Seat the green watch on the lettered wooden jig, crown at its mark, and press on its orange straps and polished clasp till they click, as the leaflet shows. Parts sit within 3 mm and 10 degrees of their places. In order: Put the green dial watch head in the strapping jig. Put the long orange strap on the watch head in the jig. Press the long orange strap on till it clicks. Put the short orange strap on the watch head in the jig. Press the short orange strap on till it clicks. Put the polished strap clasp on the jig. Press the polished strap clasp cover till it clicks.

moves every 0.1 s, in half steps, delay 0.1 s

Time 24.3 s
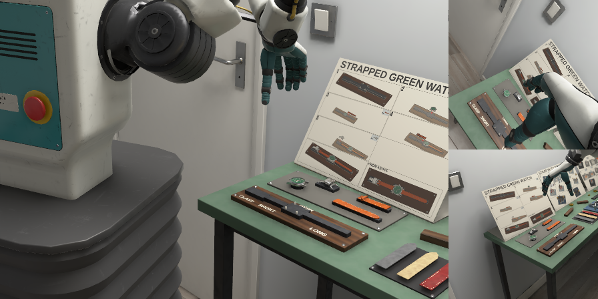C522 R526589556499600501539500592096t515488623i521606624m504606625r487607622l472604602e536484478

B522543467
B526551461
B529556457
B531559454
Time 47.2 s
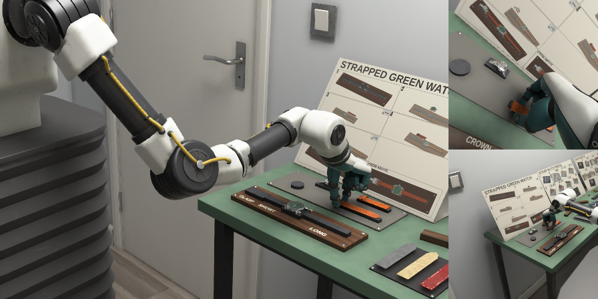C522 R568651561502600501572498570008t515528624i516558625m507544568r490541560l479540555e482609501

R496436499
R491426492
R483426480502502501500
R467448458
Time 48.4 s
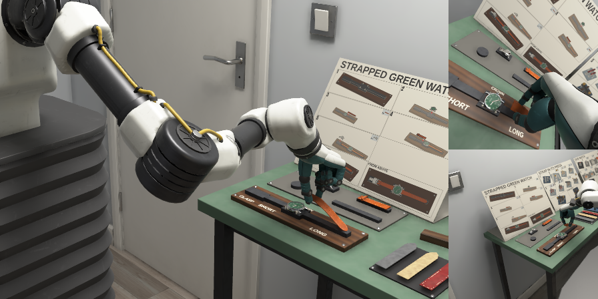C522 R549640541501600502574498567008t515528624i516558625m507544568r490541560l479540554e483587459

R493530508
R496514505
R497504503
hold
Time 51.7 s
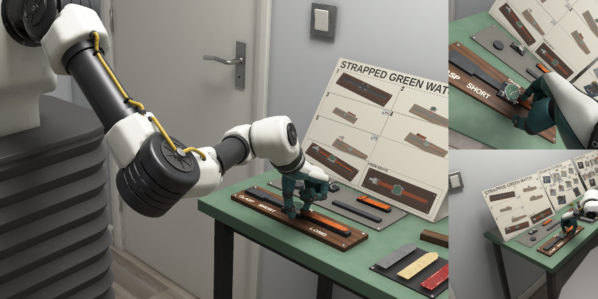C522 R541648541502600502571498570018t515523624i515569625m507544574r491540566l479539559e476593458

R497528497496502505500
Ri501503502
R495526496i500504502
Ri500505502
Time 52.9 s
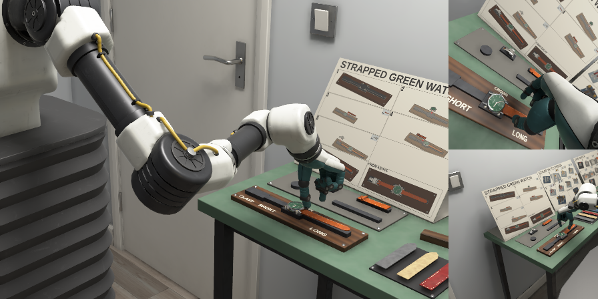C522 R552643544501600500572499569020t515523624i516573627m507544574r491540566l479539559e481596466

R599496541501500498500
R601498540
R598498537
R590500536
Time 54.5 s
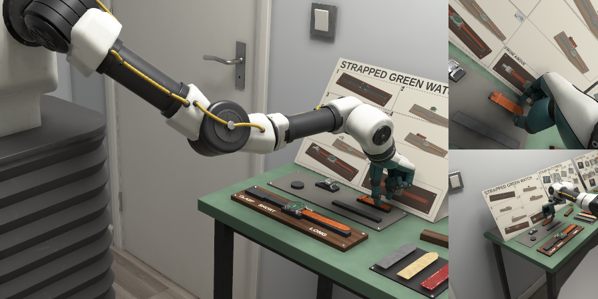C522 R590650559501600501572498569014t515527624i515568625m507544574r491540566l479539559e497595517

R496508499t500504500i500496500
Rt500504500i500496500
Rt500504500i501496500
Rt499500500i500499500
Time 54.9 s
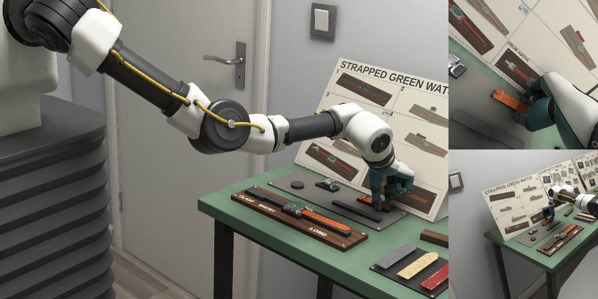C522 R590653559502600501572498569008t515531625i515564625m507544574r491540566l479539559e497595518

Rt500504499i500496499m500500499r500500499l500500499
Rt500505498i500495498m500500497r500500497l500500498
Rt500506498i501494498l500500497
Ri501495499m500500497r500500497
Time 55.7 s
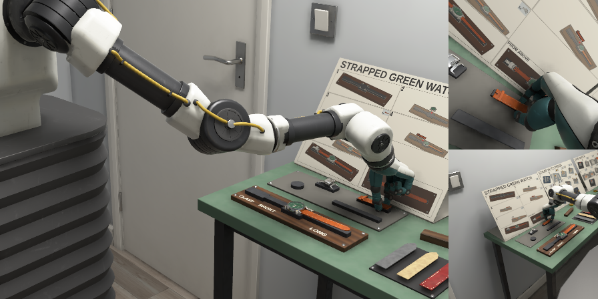C522 R590653559502600501572498569006t515532624i516562625m507544569r490540561l479540555e497595518

hold
R497484500
R494468500
R483452498
R464450498
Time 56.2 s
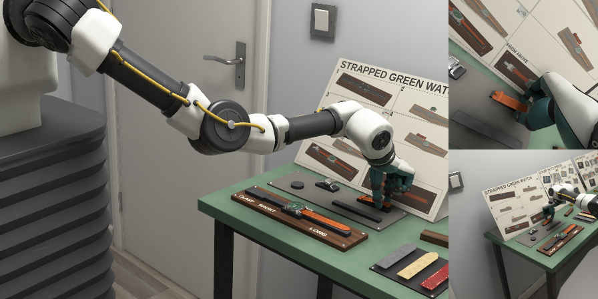C522 R590650559502600501572498569006t515532624i516562626m507544568r490541560l479540555e497595517

R440462499501502498500
R420480497
R408492497502502501500
R406494498
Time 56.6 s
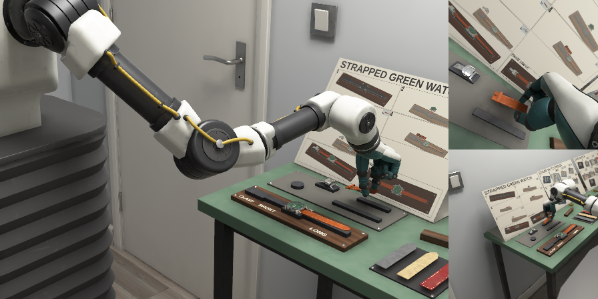C522 R580644559503600501573497569006t515532624i516562626m507544568r490541560l479540555e490603504

R408496500500502503500
R408498500
R409498498500502500500
R409498498500502500500
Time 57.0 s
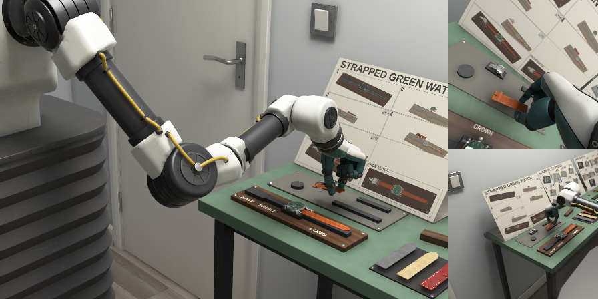C522 R561643558502600502573497568006t515532624i516562626m507544568r490541560l479540555e481608491

R406500498
R409500498500502503500
R420504497
R435510496
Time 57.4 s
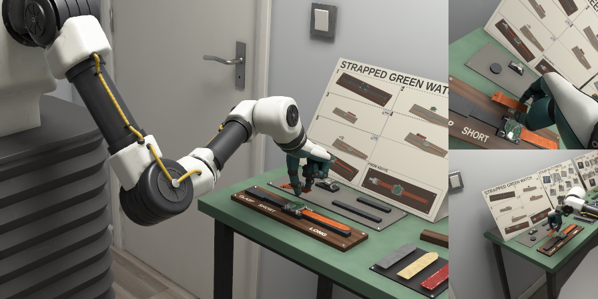C522 R543643557502600502574497567006t515532624i516562626m507544568r490541560l479540555e471612481

R461516496
R487520494
R500512497
Rt501505499r499501499
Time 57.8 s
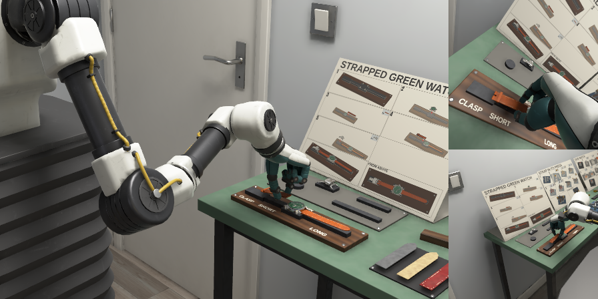C522 R534646556502600502575497566006t515532624i516562626m507544568r490541560l479540555e465614478

R499498502
hold
hold
hold
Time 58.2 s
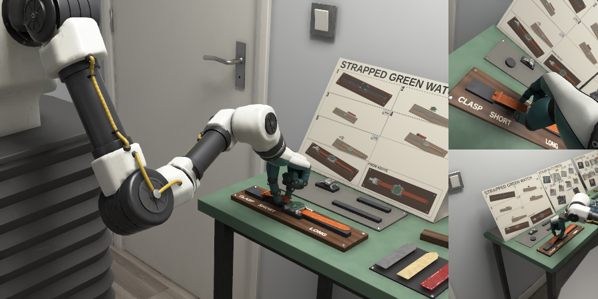C522 R534647556502600502575498567006t516532625i516562626m507544568r490541560l479540555e464614478

hold
R500498503
hold
hold
R499498502
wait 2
R499500502
R497504503
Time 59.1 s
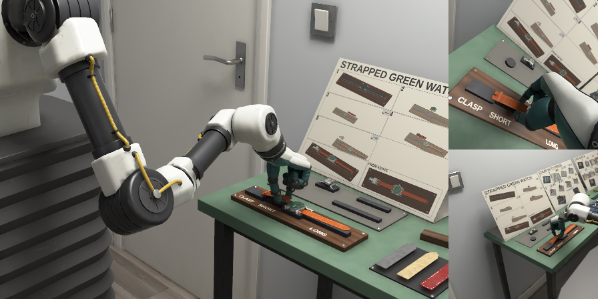C522 R534647556502600502575498567006t516532625i516562626m507544568r490541560l479540555e464614478

R496508502
R499510502
R499510502
hold
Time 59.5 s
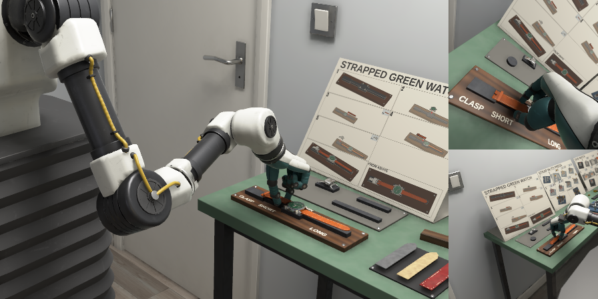C522 R534649556502600502575498567006t516532625i516562626m507544568r490541560l479540555e463615479

R499500502
hold
hold
Rt501505499i500496499
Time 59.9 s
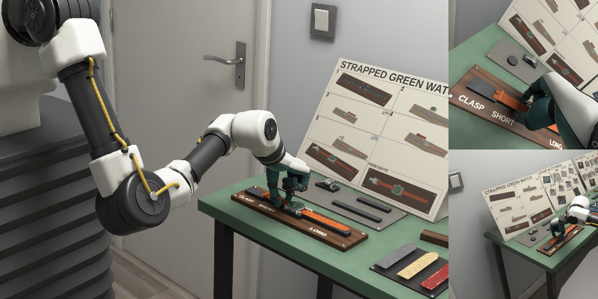C522 R534650556502600502575498567006t516532625i516562626m507544568r490541560l479540555e463615479

Rt500502500i500498500
Rt500499500i500501500
Rt500497500i500503500
Rt500495500i500505500
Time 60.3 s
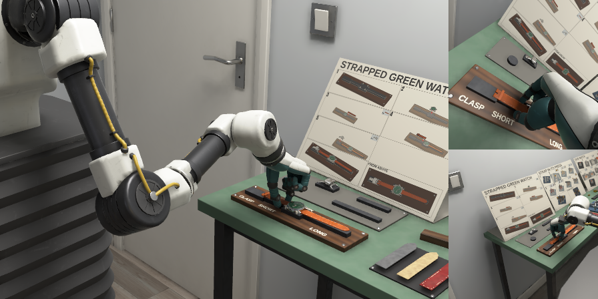C522 R534650556502600502575498567007t516531625i515563626m507544568r490541560l479540555e463615479

Rt500493500i500507500m500500502r500500502l500500502
Ri500504500r500499504l500499503
Rm499501503r500499505l501498503
Rm500500502r500499503l501499503
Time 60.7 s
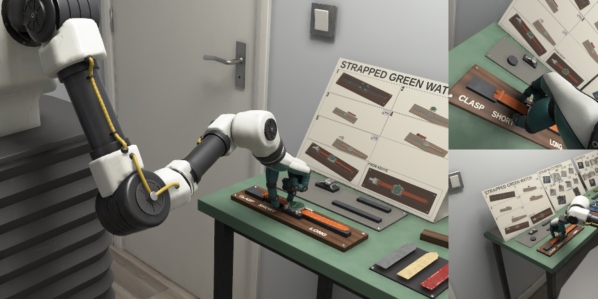C522 R534650556502600502575498567017t516524625i515570626m507544569r490541562l478540556e463615479

Rm500500502r500500502
Rm500500502
R497486500m500500502r500500501
R497474500500498500500m500500502
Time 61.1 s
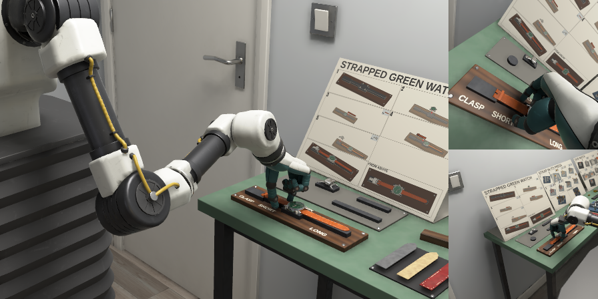C522 R534650556502600502575498566019t515523625i516570626m506544572r490540565l479539559e463615479

R494472489
R487482475497498500500m500500502
R485498471499498502500
R489510480499498502500
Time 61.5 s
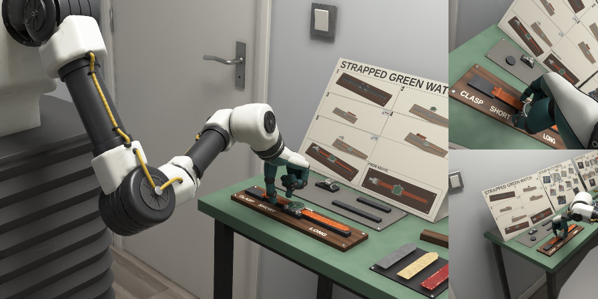C522 R532646552501600501574499567018t516523625i516570626m507544574r490540566l479539559e465611474

R492518491499498502500
R496522499
R497526500499498502500
R497534500497498503500i500501500
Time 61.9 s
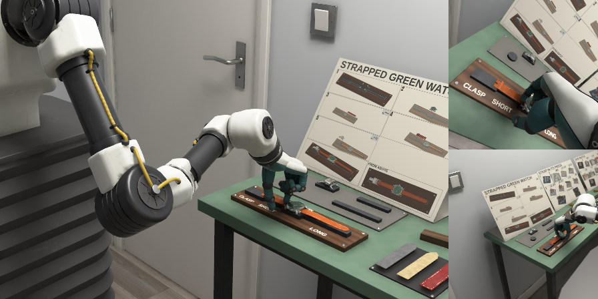C522 R532648551502600501573497568018t516523625i515568625m507544575r490540566l479539559e465609470

R497536497
Ri500503501
Ri500504502
R494532495493500508500i500505502
hold
R494524495i500507503
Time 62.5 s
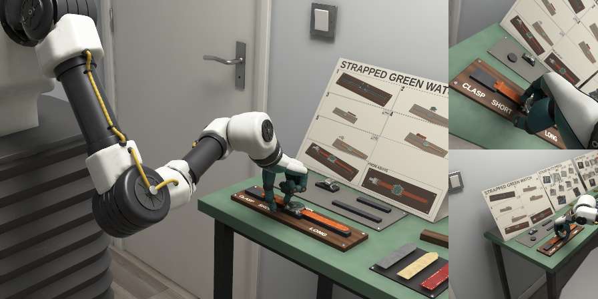C522 R532649551504600503572495569017t515523625i515566624m507544575r490540566l479539559e465610470

R494508495
R495490496i500507503
R497476500i500506502
R500468503
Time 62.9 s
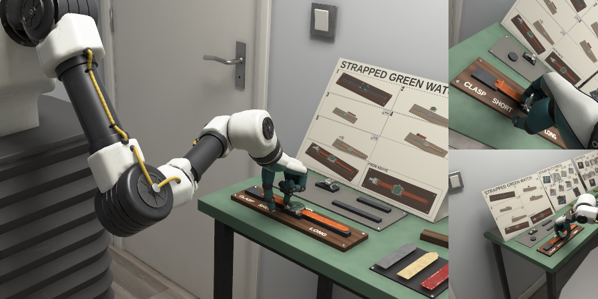C522 R531648550501600501572498569019t515523625i515571626m507544575r490540566l479539559e466608469

R497476503i500497499
Ri500496498
hold
Ri500499499
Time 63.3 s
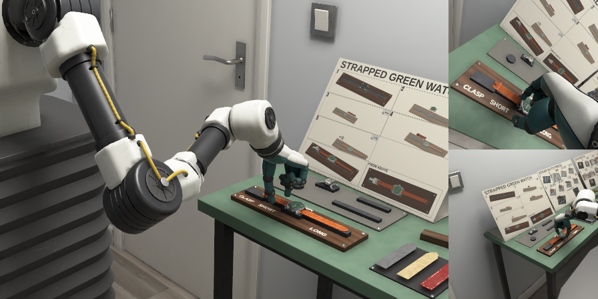C522 R531644550500600500572500569019t516523625i515571626m507544575r490540566l479539559e469606467

hold
Rt499498500i499503501
Rt499489501i499514502
R499496502t500476501i500525501
Rt500471499i501526499
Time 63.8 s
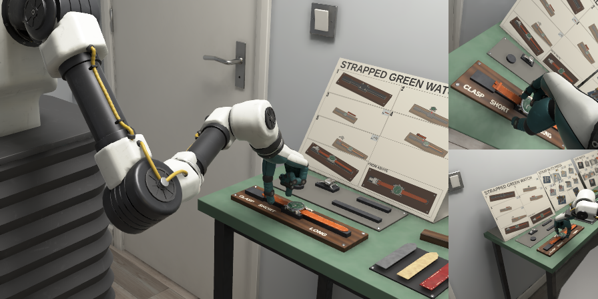C522 R531644550500600500572500569030t515517626i514580627m507544575r490540566l479539559e469606467

Rt500476497i501521496
hold
hold
hold
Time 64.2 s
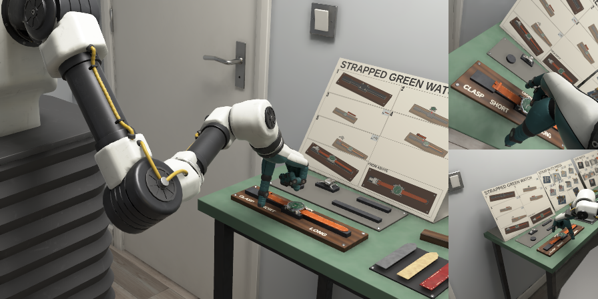C522 R531644550500600500572500569070t515489623i515605624m507544575r490540566l479539559e469606467

hold
hold
R508494515498500499500t501509501i500484501
R522490530t501511501i500481497
R539490550498500496500t500513500i500484493
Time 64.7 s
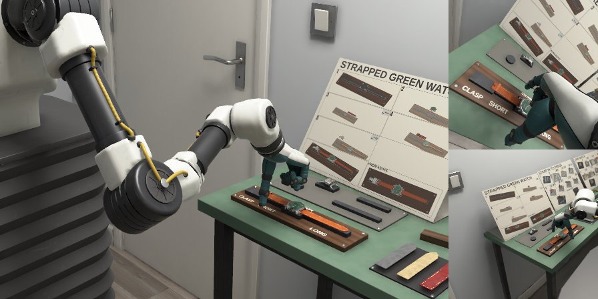C522 R533644552501600500572500569061t515493624i515596625m507544575r490540566l479539559e469607469

R551494563t500511496i501487484
R556498573497500497500t500512489i501489487
R558498574497500497500t500512484i501490492
R556496573497500495500t500510487i501490498
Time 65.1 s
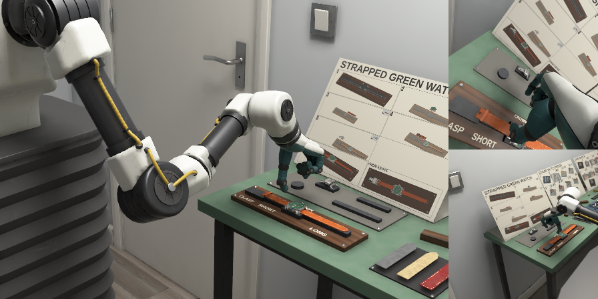C522 R543643564502600498572500569035t516510617i516576609m507544575r490540566l479539559e470615490

R555496571t501512492i501489499
R544496559498500496500t501510497i500495500
R534496546498500496500t502511499i501496500
R523496528498500493500t500501500i500499500m500500499
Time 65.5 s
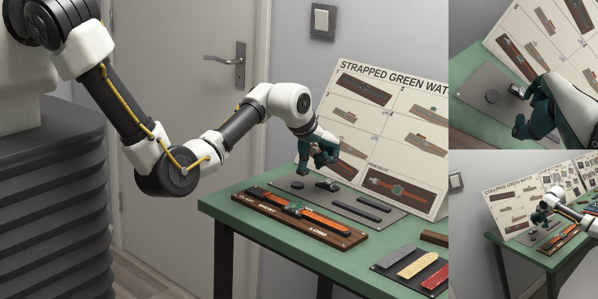C522 R554643578504600497572499570017t517523606i517566608m507544575r490540566l479539559e474615513

R516496519t500498499i501496498m500500498r500500499l500500499
R511496515498500496500t500501500i500499500m499500500r500500501l500500501
R510496516498500496500m500500501r500500501
R510498519498500496500t501504500l500500501
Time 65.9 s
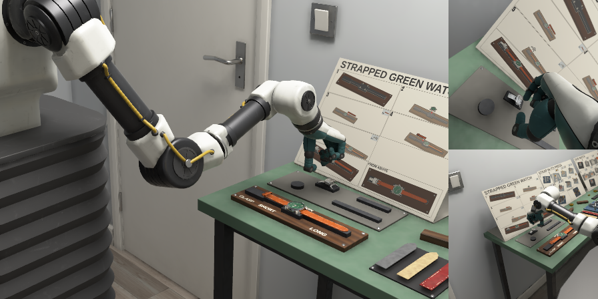C522 R558643582507600495572498570013t517526606i518564607m506544574r490540566l479539559e475614520

R510500516498500496500t500500499i500499500
R511500515498500496500t500503498i501496498m500500498r500500498l500500498
R509502513498500496500t500501500i500499500m499500500r500500499l501500499
R509504513498500496500t500504500i500497499m500500498r500500498l501500499
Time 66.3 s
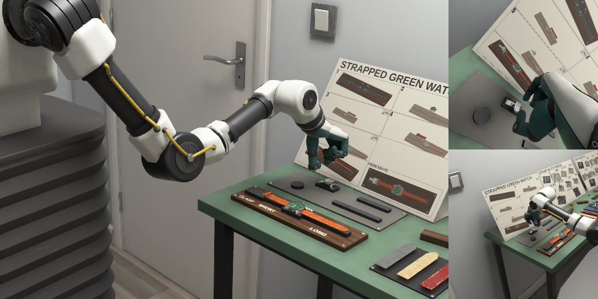C522 R560643585509599494572497570010t517528605i518563607m507544574r490540566l478539560e476612525

R507506514498500496500t500500501i499502501m500500501r500500501l500500501
R505512510498500496500l500500501
R502516507498500496500
R499516504497500497500
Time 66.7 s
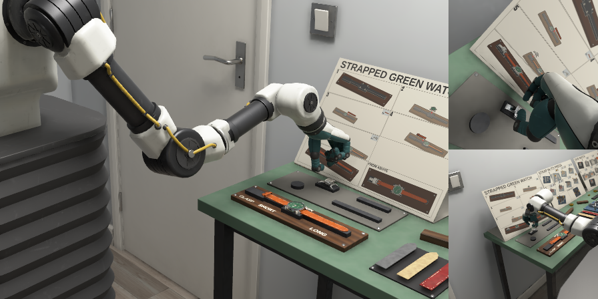C522 R563646587512599493572497570009t517530606i518563608m506544574r490540566l478539560e476611528

R499512502497500497500
R497508500
R497500500500500497500
hold
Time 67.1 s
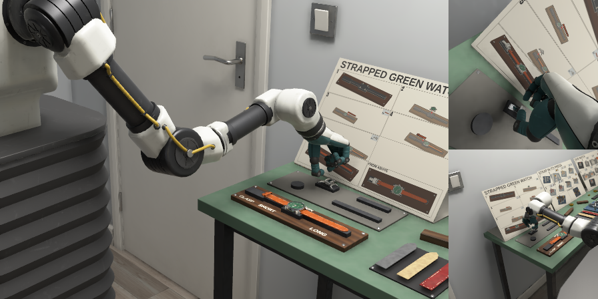C522 R563649588513599491572497570009t517530606i518564608m506544574r490540566l479539560e475612530

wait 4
R497496497
hold
hold
hold
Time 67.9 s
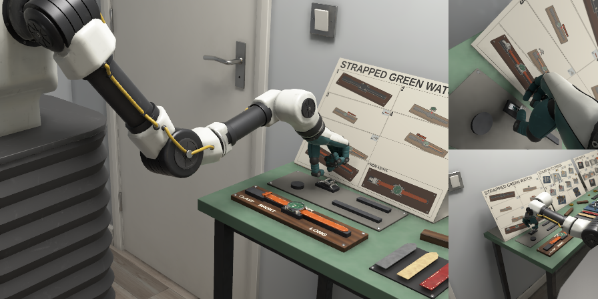C522 R563649588514599491571496570009t517530606i518564608m506544574r490540566l479539560e475612529

R496510499
R497524497
R497528497
R497520500
R497510500
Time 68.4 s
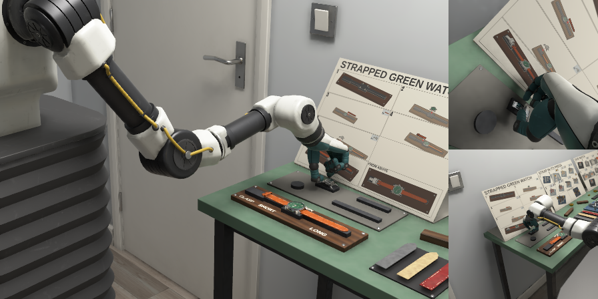C522 R563653587514599491572496570009t517530606i518564608m506544574r490540566l479539560e474612529

hold
hold
hold
Rt500505500i501495500
hold
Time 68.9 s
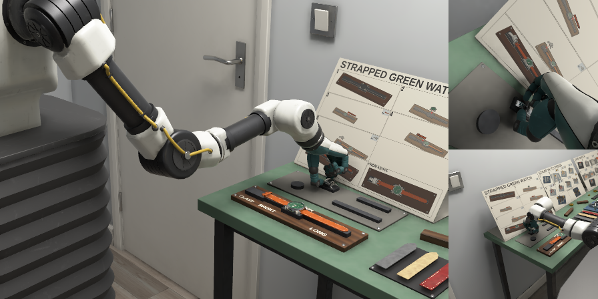C522 R563655587514599491571496570009t517530606i518564608m506544574r490540566l479539560e474612529

Ri501495500
Rt500502500i500496500
hold
Rt500498500i500499500
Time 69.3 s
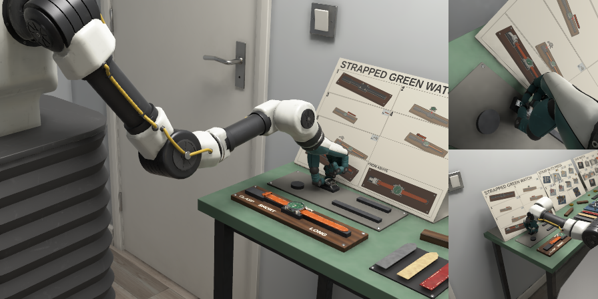C522 R563655587514599491571496570001t517535606i518558608m506544574r490540566l479539560e474612529

Rt500500499i500498499m500500499r500500499l500500499
Rm500500497r500500497l501500497
Rt500502499i500497499
Rm500500497r500500497l501500497
